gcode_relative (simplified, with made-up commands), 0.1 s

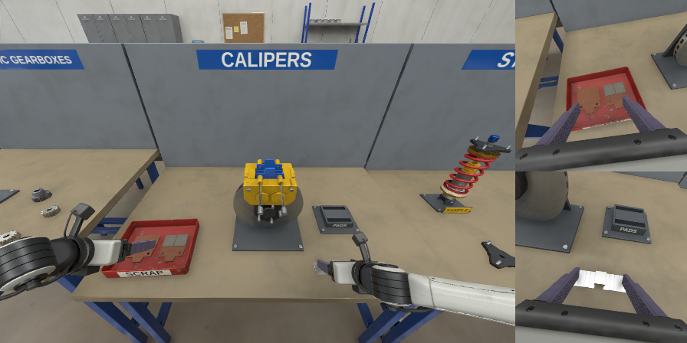R 481 -273 770, 60 -2 -80, -4 -100 0, 100. L 496 349 885, 64 -3 -77, -4 -100 0, 98. Base. Camera 158 -3 1367, 82 -3 -57, -3 -100 0

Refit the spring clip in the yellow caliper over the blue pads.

T1 G91 G1 X0.0 Y0.0 Z0.0 A0.0 B0.0 C0.0 S62.6
